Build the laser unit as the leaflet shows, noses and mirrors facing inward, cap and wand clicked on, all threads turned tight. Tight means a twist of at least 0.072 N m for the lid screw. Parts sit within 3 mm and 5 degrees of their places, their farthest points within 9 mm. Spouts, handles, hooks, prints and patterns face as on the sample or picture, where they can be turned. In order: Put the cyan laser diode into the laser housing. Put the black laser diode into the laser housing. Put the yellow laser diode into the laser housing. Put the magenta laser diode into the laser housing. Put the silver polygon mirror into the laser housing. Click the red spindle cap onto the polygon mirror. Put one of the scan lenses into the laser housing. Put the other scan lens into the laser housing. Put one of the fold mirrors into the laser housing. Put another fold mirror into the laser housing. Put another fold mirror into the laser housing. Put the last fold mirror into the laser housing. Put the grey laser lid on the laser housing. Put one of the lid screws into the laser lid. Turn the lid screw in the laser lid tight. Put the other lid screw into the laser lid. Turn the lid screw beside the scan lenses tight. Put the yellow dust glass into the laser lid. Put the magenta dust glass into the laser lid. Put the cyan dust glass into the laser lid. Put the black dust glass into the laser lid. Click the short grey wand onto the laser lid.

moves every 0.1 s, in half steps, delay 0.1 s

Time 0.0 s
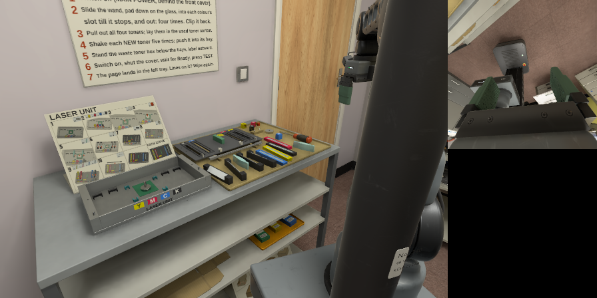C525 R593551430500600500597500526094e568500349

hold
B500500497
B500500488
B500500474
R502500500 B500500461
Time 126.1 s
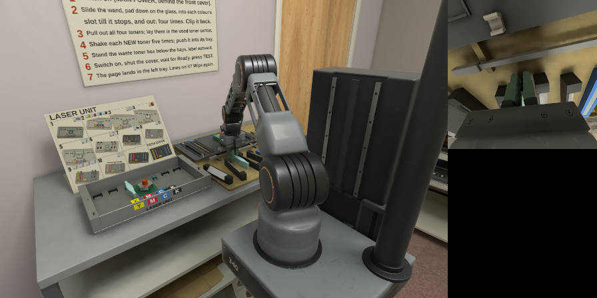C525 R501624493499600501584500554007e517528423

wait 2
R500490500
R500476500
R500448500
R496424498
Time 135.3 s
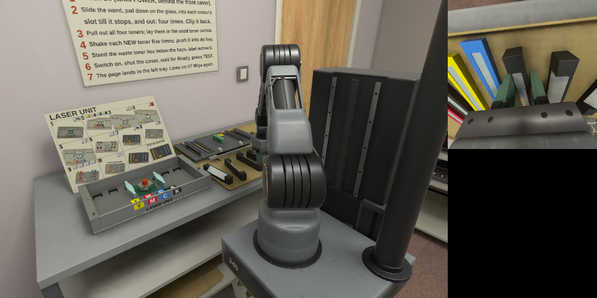C525 R533627485500600500424500435029e532522420

R500500500500500502492
hold
hold
hold
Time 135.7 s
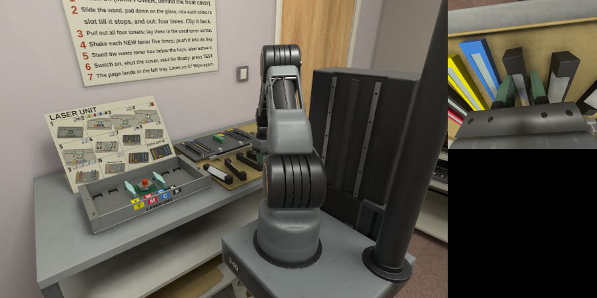C525 R533627485499600500424499435023e532522420

R500500500500500500492
hold
R500500500500500498492
hold
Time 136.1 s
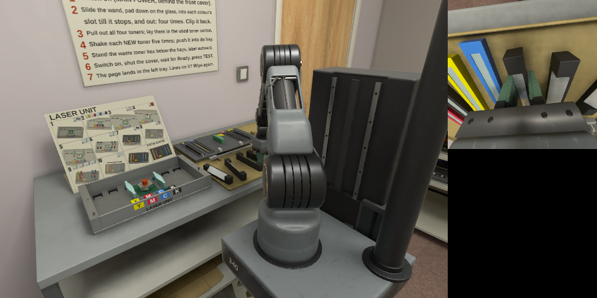C525 R533627485500600500424500435021e532522420

R500500500500500500500
hold
hold
R500490500
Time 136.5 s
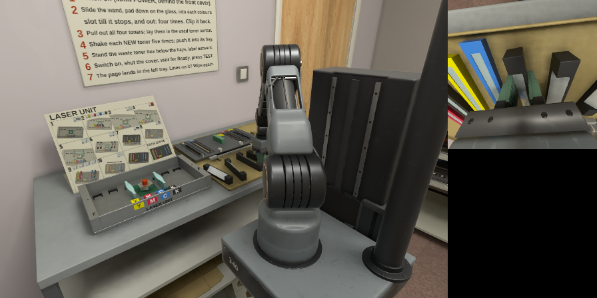C525 R533627485500600500424500435021e532522420

R500476500
R500450498
R498428498500498500500
R488422496500488500500
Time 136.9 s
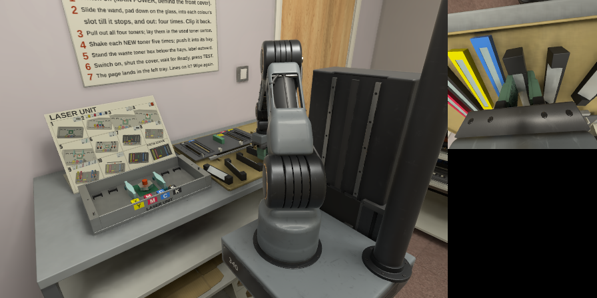C525 R533617484500600500424500435021e532518415

R476432492500478500500
R460458485500462500500
R446480481500448500500
R438494479500440500500
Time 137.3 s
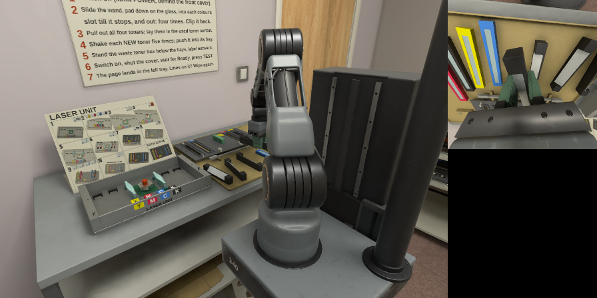C525 R525607481500600501445501417021e528513409

R434498477500436500500
R434500475500436500500
R434500475500436500500
R434500477498436500500
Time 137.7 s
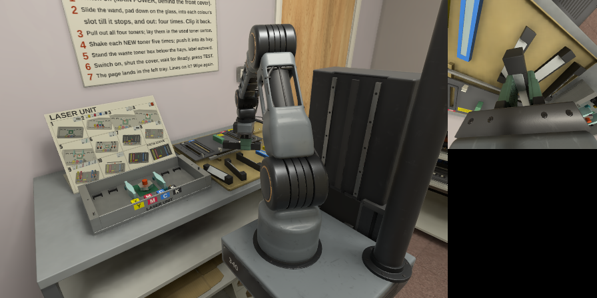C525 R511606476500600501490501400021e523511406

R434500477498436502500
R434500477500436502500
R434500477500438500500
R434498475500436500500
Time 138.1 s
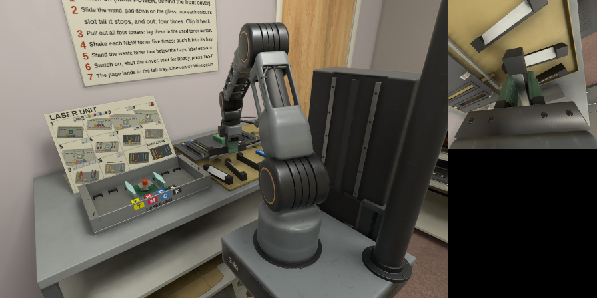C525 R496607471500600500538500407021e517510403

R434500475500436500500
R436500475500436500500
R434500477500436500500
R434498477498436502500
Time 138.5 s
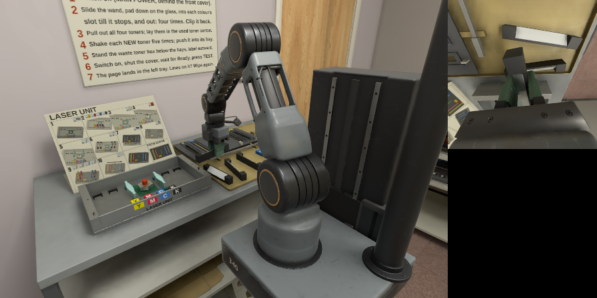C525 R481607466500600501577500437021e511510401

R436500477498438502500
R434500477500438500500
R432500477500436500500
R434500475500436500500
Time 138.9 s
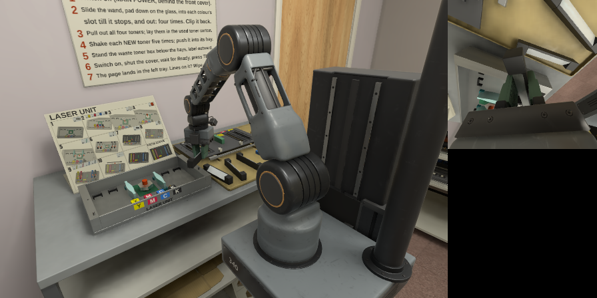C525 R467607460500600500598500480021e506511400

R436498475500436502500
R436498475500436500500
R434500477500436500500
R436504479500440500500
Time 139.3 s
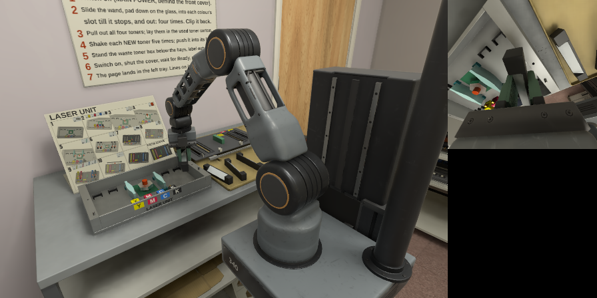C525 R453607455500600500596500528021e499513399

R442510479500444502500
R458530485500458500500
R474548490500474500500
R486554496500488500500
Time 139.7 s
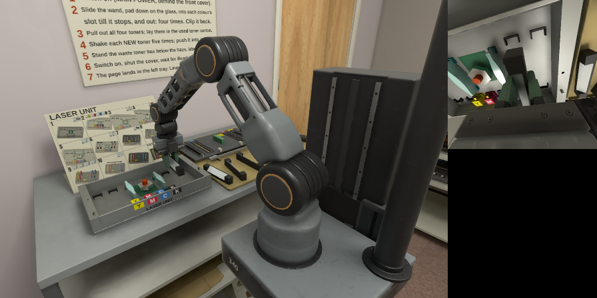C525 R443613452500600500582500557021e493518400

R496548498
R500530500
R502514500500500502500
hold
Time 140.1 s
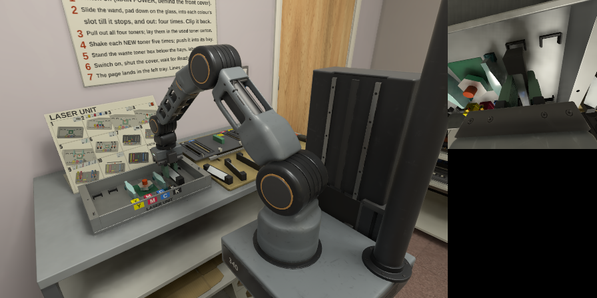C525 R442620451499600500581500559021e491521402

hold
hold
R500504500
R500510500
R500516500
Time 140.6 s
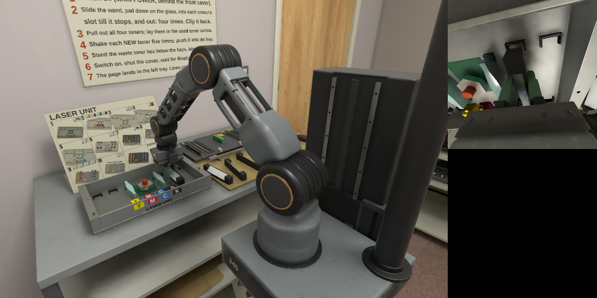C525 R442621451499600500581501559021e490521403

R500518500
R500516500
R500512498
hold
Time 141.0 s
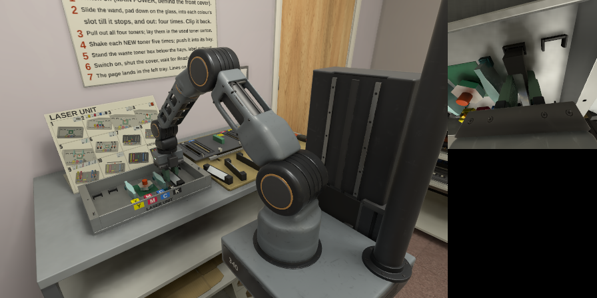C525 R442624452499600500581501559021e489523404

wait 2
R502500500500500500510
R502500500500500500504
hold
R500500498
hold
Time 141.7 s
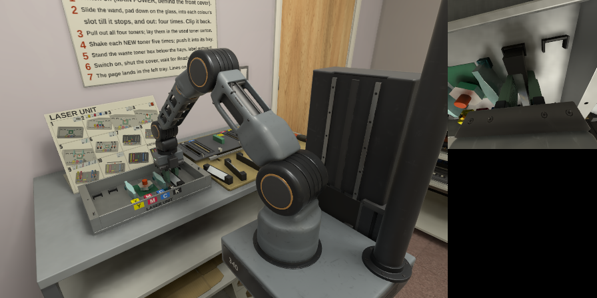C525 R443625452499600500581501559024e489523404

hold
hold
hold
R500486500
R500468500
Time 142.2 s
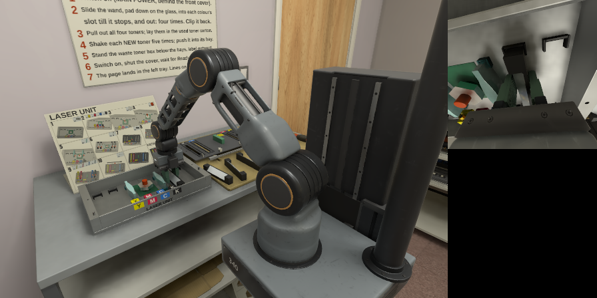C525 R442624451499600500581501559025e490522403

R504442500
R512426502500502500509
R534434501500504500500
R560454503500506498500
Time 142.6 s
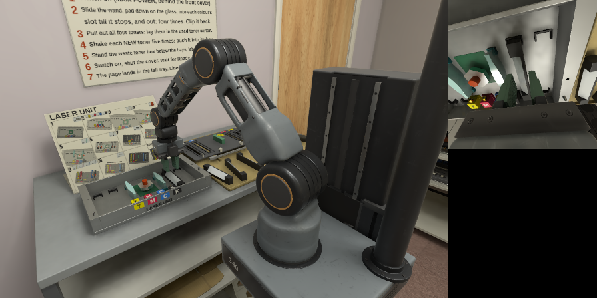C525 R446610452499600500582501558025e496515399

R582476505500506498500
R600492506500508500500
R608500506500510500500
R606500504498510500500
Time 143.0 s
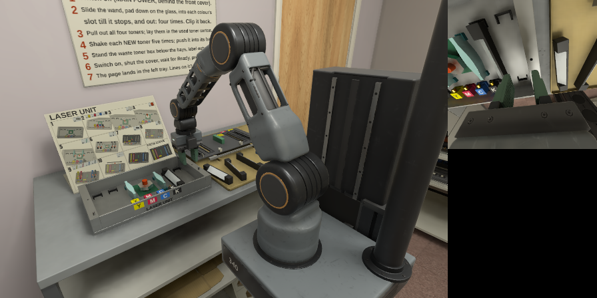C525 R466607453499600501585500553034e506509396

R606500504498510500500
R608500506500510498500
R606500506500508498500
R602504506500508498500
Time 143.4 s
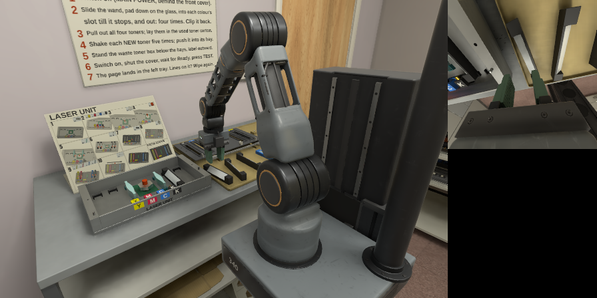C525 R490607454499600500589501546034e517505393

R592514507500508498500
R578526505500506498500
R550536503500504500500
R524542502
